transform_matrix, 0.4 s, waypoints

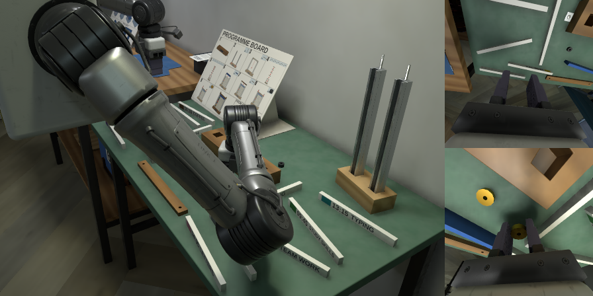R 381 -140 767, 0 0 -100, 71 -71 0, 27. L 356 307 941, 0 -1 -100, 0 -100 1, 34. Camera -94 -813 1337, 46 73 -50, 85 -53 1
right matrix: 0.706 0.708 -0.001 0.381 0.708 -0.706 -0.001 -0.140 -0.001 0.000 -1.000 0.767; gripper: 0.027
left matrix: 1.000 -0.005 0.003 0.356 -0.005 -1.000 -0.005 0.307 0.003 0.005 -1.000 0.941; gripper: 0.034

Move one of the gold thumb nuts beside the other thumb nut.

right matrix: 0.707 0.707 -0.003 0.380 0.707 -0.707 0.000 -0.140 -0.002 -0.002 -1.000 0.733; gripper: 0.000
left matrix: 1.000 -0.004 0.001 0.356 -0.004 -1.000 -0.001 0.308 0.001 0.001 -1.000 0.941
